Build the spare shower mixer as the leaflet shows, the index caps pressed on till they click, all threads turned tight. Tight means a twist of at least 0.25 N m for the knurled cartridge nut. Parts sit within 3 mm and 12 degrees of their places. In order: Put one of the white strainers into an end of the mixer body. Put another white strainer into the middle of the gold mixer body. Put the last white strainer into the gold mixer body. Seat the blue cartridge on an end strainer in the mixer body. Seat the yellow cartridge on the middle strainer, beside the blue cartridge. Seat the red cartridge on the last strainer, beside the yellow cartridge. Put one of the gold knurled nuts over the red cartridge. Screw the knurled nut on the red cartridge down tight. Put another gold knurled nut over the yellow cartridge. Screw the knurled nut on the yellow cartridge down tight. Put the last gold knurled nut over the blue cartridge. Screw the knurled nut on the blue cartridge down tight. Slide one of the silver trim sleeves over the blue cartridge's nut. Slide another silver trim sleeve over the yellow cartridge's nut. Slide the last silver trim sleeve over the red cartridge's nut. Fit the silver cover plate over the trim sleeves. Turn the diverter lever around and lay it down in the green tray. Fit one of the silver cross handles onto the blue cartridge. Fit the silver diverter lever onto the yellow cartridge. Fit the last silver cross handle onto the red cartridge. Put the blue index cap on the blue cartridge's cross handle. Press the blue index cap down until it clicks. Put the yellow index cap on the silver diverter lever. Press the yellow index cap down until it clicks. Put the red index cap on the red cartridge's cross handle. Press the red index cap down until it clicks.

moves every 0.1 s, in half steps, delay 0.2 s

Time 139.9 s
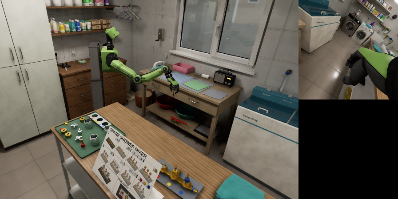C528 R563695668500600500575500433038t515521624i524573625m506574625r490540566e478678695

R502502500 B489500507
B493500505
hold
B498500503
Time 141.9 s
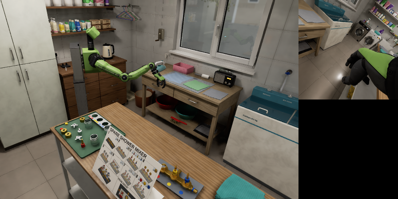C528 R531695695500600500587500451038t515521624i524573625m506574625r490540566e443678704

R500498500 B439498536
B437498539
B434498541
B433497542
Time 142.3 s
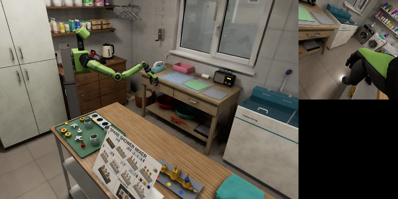C528 R514695707500600500592500460038t515521624i524573625m506574625r490540566e425678706

B431497544
B429497544
B427497544
B426497545
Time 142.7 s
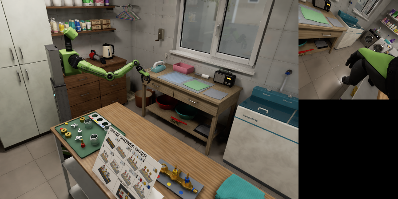C528 R492695719500600500596500473038t515521624i524573625m506574625r490540566e404678706

B426497546
B425496547
B424496547
B424496546
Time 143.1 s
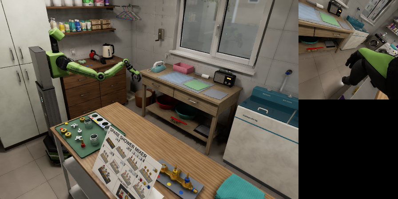C528 R466695727500600500599500486038t515521624i524573625m506574625r490540566e381678703

B424497545
B424497545
B425497546
B425496547
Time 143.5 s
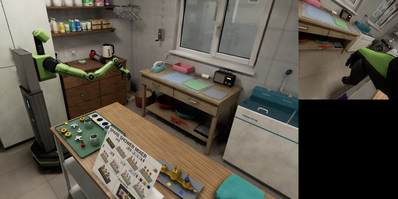C528 R439695733500600500600500501038t515521624i524573625m506574625r490540566e358678696

B426496545
B427497543
B428497542
B430497542
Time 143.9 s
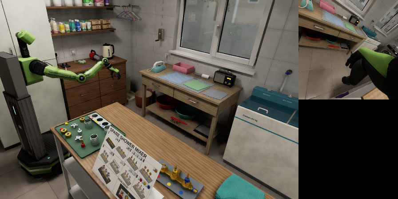C528 R411695735500600500599500515038t515521624i524573625m506574625r490540566e337678687

B432497541
B433497540
B435497538
B437498536
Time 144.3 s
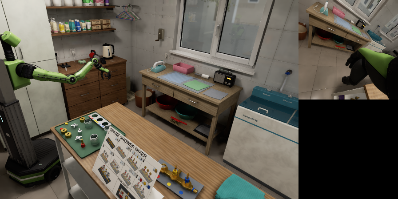C528 R386695732500600500596500528038t515521624i524573625m506574625r490540566e318678675

B440498534
B443498534
B446498533
B448498530
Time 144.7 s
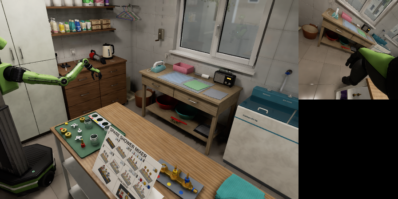C528 R363695727500600500592500539038t515521624i524573625m506574625r490540566e303678662

B451499527
B454499525
B458499524
R500502502 B461499523
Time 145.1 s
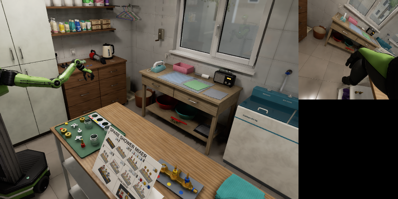C528 R345695721500600500588500548038t515521624i524573625m506574625r490540566e291678651

B465499520
B469500518
R502500500 B473500515
B477500513
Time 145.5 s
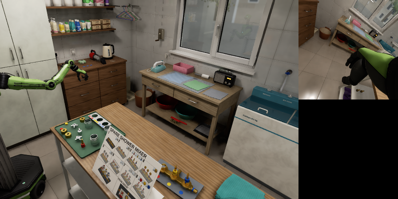C528 R332695715500600500584500554038t515521624i524573625m506574625r490540566e284678641

B480500512
B484500510
B488500508
B492500506
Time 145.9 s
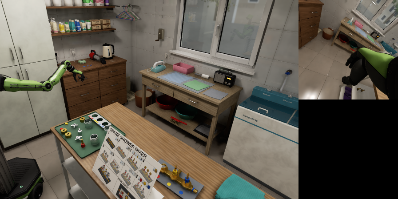C528 R325695710500600500582500558038t515521624i524573625m506574625r490540566e280678634

hold
B499500500
B500500492
B500500481
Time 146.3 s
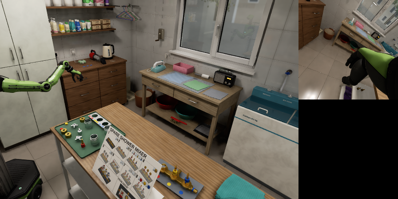C528 R322695708500600500581500559038t515521624i524573625m506574625r490540566e278678632

B501500471
R504500498 B500500462
B500500454
R500500498 B500500446
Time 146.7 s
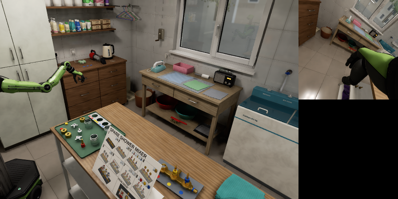C528 R330695701500600500584500555038t515521624i524573625m506574625r490540566e282678627

R500498498 B500500438
B500500432
R500498498 B500500428
R500500498500502500500 B500500424
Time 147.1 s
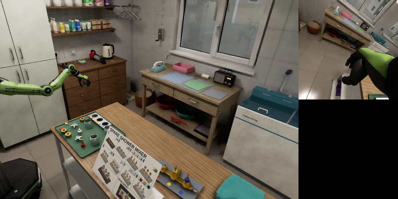C528 R352695677500600500591500541038t515521624i524573625m506574625r490540566e292678611

B499500421
R500500498500500500500 B499500419
B500500419
B500500419
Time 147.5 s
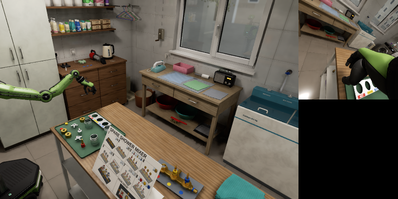C528 R375695636500600500598500518038t515521624i524573625m506574625r490540566e302678585

B500500420
B500500423
R498498500 B500500426
B499500431
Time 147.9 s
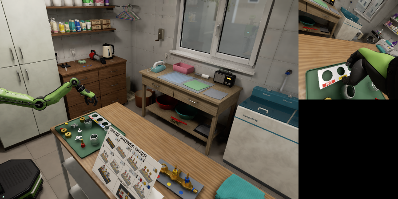C528 R389695588500600500600500494038t515521624i524573625m506574625r490540566e306678556

B499500438
B500500444
R500500502 B500500452
B500500460
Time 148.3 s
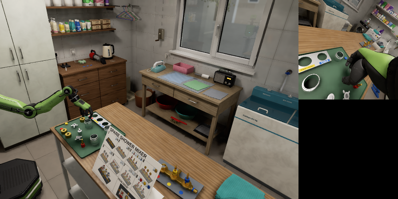C528 R391695545500600500596500474038t515521624i524573625m506574625r490540566e304678531

B500500469
R498498502 B500500478
B500500487
R500500504
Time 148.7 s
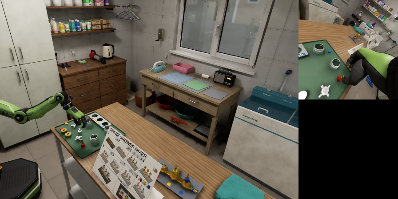C528 R389695519500600500592500462038t515521624i524573625m506574625r490540566e300678517

hold
hold
hold
hold
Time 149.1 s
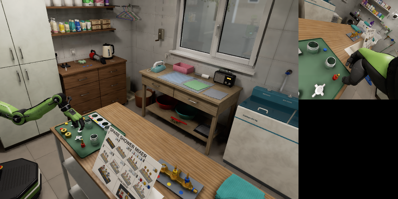C528 R388695515500600500592500460038t515521624i524573625m506574625r490540566e299678514

R512510494500500500500
R522522488500498500500
R518542490500500500500
R510560496
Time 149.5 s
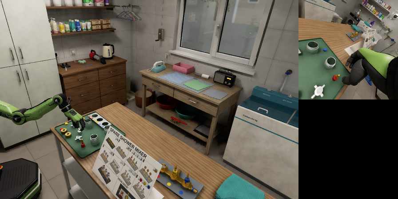C528 R389696514500600500592500460038t515521624i524573625m506574625r490540566e299677514

R504576500500502500500
R500582500
R500582500
R500574500
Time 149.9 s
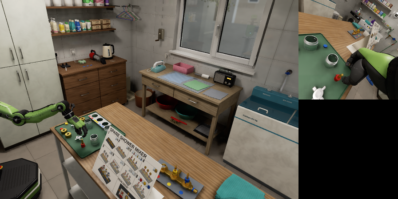C528 R391710513499600500591501460038t515521624i524573625m506574625r490540566e298680515

R500560502
R498546502
R500530500
R500518500
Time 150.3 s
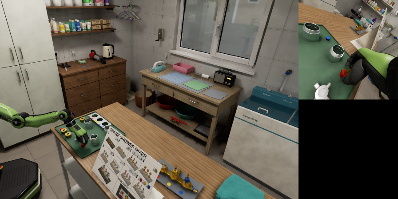C528 R392725513499600501591501460038t515521624i524573625m506574625r490540566e296685515

R500508500
hold
hold
hold
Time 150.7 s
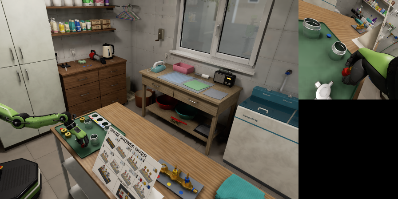C528 R391729513500600501591501460038t515521624i524573625m506574625r490540566e295686515

hold
R500500500
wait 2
Rt500505500i500495500m500495500
hold
Ri500495500m500495500
Rt500504500i500495500m500495500
Rt500504500i500495500m500495500
Ri500495500m500495500
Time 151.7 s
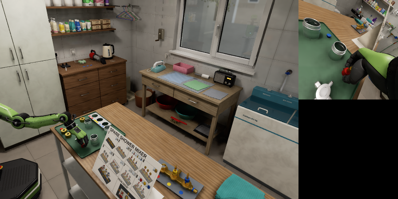C528 R391729513500600501591501460029t515525624i524568625m506569625r490540566e295686515

Rt499504500i500495500m500495500
Rt499504500i500495500m500495500
R500500500t500499500i500497500m501500500
Rt501508498i499497499m500497498r500500499
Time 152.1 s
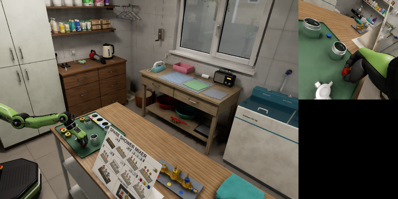C528 R391729513500600501591501460020t515528625i524563626m506564626r490540566e295686515

Rt502516495i499494497m500493496r500500497
R500500500t502522493i498492497m499490496
R500492500i498491497r500500497
R500476500i498490497r500500497
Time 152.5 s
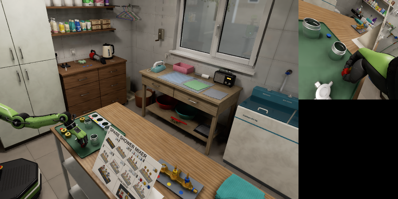C528 R391729513500600501591501460018t515529624i524561625m506562625r490540565e295686515

R500456500m500490496
R500438500r500500497
R500420500
R500402502r500501497
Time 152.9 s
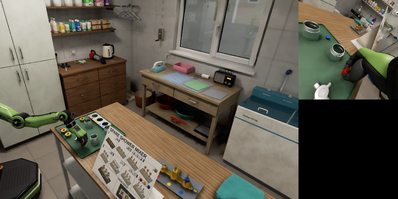C528 R392724513500600500591500459017t516530624i524561625m506562625r490540561e296685515

R494400492500502500500
R486404474500506500500
R477428452500514500500r500501498
R467464430500526500500
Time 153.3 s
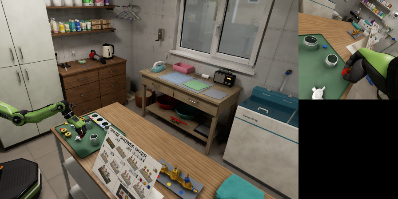C528 R391705513500600500591500459017t515530624i524561625m506562625r490541558e299679514

R461492417500534500500
R461498415500536500500r500501499
R461498417500538500500
R459500421500538502500
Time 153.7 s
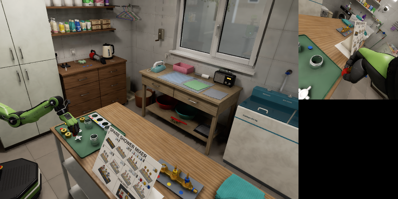C528 R385695499500600500583500444017t515530624i524561625m506562625r490542556e298678506

R459502421500538502500
R461500423500536500500
R463500423500536500500
R463500423500536500500
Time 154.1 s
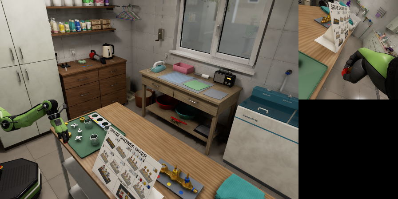C528 R377695481500600500563500423017t515530624i524561625m506562625r490543556e294678496

R461500423500538502500
R461500423500538500500
R465500430498532500500
R471500442498526500500
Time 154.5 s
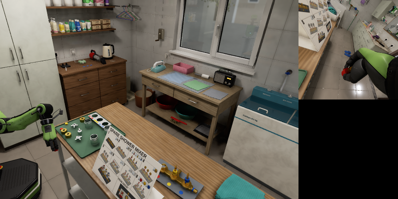C528 R370695464500600501540500408017t515530624i524561625m506562625r490543556e291676487

R479500462500518500500
hold
hold
hold
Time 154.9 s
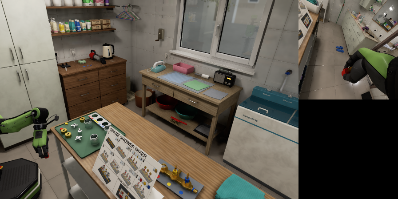C528 R364695452500600500520500402017t515530624i524561625m506562625r490543556e289674482

hold
hold
B503500505
B507500514
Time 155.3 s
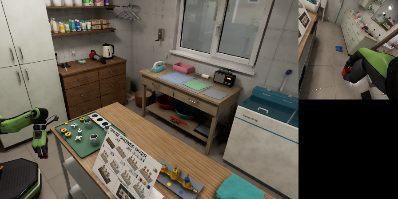C528 R364695452500600500520500402017t515530624i524561625m506562625r490543556e289674482

B512500525
B517501535
R502500504 B523501544
B527501551
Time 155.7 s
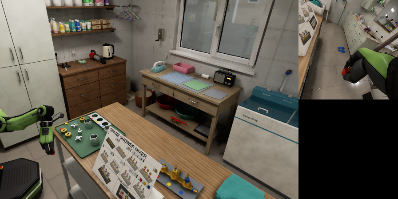C528 R372695462500600500525500403017t515530624i524561625m506562625r490543556e294674487

R500500504 B530502559
B533502567
B536502571
R500498504 B538503575
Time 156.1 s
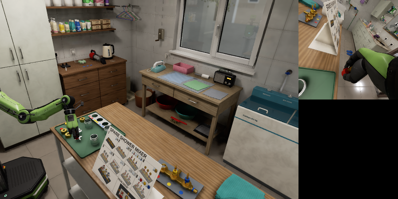C528 R395695501500600500541500409017t515530624i524561625m506562625r490543556e313674510

B540503579
R498498504 B541503580
B541503579
B541503580
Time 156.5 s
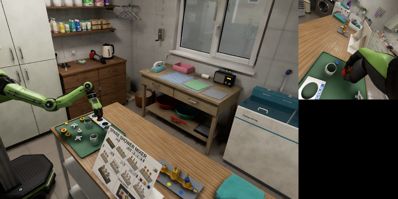C528 R416695559500600500560500420017t515530624i524561625m506562625r490543556e333674549

B539503576
B537503573
B535503568
B532502562
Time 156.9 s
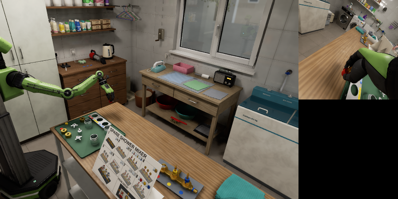C528 R423695623500600500578500437017t515530624i524561625m506562625r490543556e345674594

B528502554
R500498496 B525502547
B520501538
B515501528
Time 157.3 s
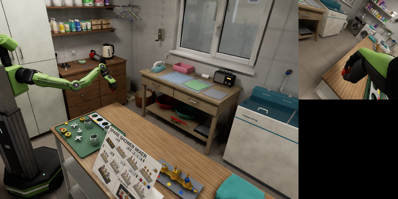C528 R417695673500600500588500452017t516530624i524561625m506562625r490543556e347674631

R502496496 B510501520
R502496496 B505501510
R502498496 B502501502
B504501497
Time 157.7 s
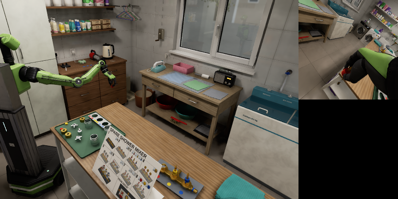C528 R413695693500600500591500459017t516530624i524561625m506562625r490543556e345674649

B509501494
B514500490
B518500485
B522500482
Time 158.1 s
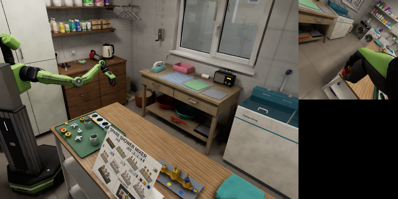C528 R414695693500600500591500458017t515530624i524561625m506562625r490543556e346674651

B526500479
R500500500 B530500475
R500500500 B534499471
B538499468
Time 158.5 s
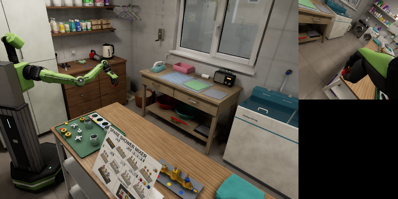C528 R420695695500600500589500454017t515530624i524561625m506562625r490543556e349674655

R500500498500500500500 B542499466
B546498464
B549498461
B552498460
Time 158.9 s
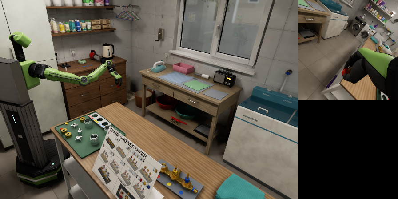C528 R430695694500600500584500446017t516530624i524561625m506562625r490543556e355674660

B556497458
B559497456
B562497456
R500500500 B563497455
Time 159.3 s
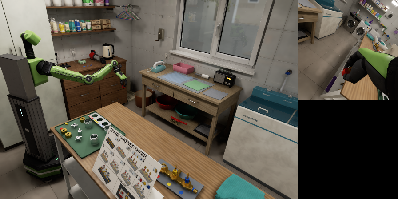C528 R443695691500600500577500437017t515530624i524561625m506562625r490543556e365674667

B566496452
B568496452
B570496452
B571496452
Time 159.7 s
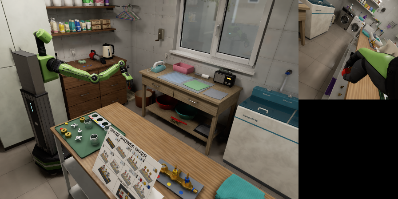C528 R458695687500600500567500426017t515530624i524561625m506562625r490543556e377674674

B573496450
B574496449
B574496449
B575496448
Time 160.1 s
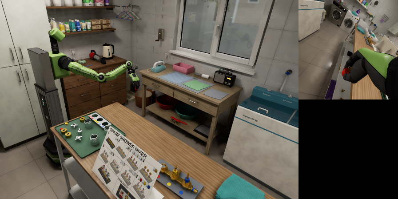C528 R475695681500600500555500417017t515530624i524561625m506562625r490543556e393674680

B577496447
B576496447
B576496448
B576496448
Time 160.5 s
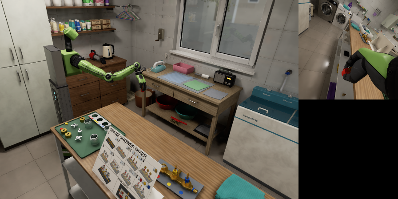C528 R491695671500600500541500409017t516530624i524561625m506562625r490543556e410674684

B575496448
B574496448
B573496449
B571496451
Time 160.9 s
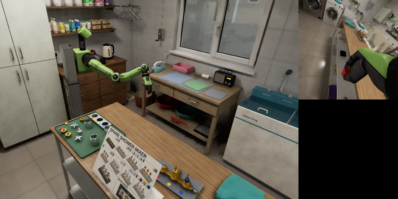C528 R506695659500600500526500403017t515530624i524561625m506562625r490543556e427674685

B570496451
B568496453
B566496455
B564497457
